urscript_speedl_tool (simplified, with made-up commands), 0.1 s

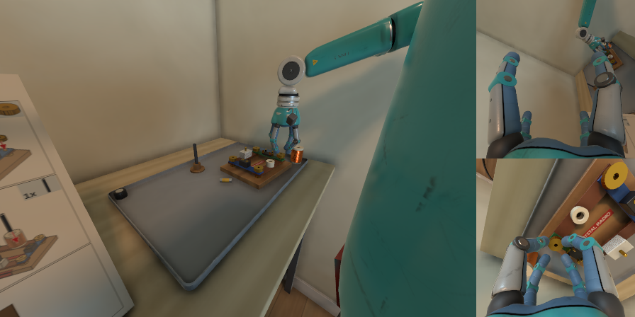R 140 175 476, 0 100 1, -62 -1 78, 30, tips 0 -22 123, 22 0 123, 0 22 123, -22 0 123. L -193 -173 86, 38 7 92, 88 29 -38, 126, tips 0 73 123, 73 0 123, 0 -73 123, -73 0 123. Base. Head -51 24. Camera 252, 0 41 91, 100 0 0

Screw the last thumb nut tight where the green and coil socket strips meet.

right: speedl(in_tool([0.000, 0.000, 0.000, 0.00, 0.00, -0.03]), a=5)
right: rq_move(192)
right: set_thumb([0.000, 0.000, 0.000])
right: set_index([0.000, 0.000, 0.000])
right: set_middle([0.000, 0.000, 0.000])
right: set_ring([0.000, 0.000, 0.000])
left: speedl(in_tool([0.000, 0.000, 0.000, 0.00, 0.00, 0.00]), a=5)
left: rq_move(0)
left: set_thumb([0.000, 0.000, 0.000])
left: set_index([0.000, 0.000, 0.000])
left: set_middle([0.000, 0.000, 0.000])
left: set_ring([0.000, 0.000, 0.000])
set_base([0.000, 0.000, 0.00])
set_head([0.00, 0.00])
